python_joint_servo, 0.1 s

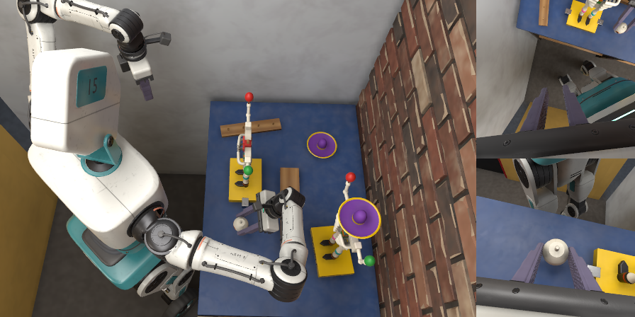R joints 94 67 -123 104 -60 71 -115, 295 -275 73, -42 39 -82, 68 74 0, 50. L joints 141 34 -94 107 138 -101 53, 301 118 456, -1 0 -100, -39 -92 0, 30. Torso joints 392. Base. Camera -40 -561 1474, 33 30 -90, 69 -72 1
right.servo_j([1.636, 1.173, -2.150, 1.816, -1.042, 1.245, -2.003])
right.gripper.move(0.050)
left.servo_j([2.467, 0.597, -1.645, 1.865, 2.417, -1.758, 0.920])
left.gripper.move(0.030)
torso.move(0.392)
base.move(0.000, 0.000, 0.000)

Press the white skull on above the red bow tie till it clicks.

right.servo_j([1.753, 1.210, -2.114, 1.863, -1.023, 1.358, -1.932])
right.gripper.move(0.040)
left.servo_j([2.467, 0.596, -1.645, 1.864, 2.417, -1.759, 0.919])
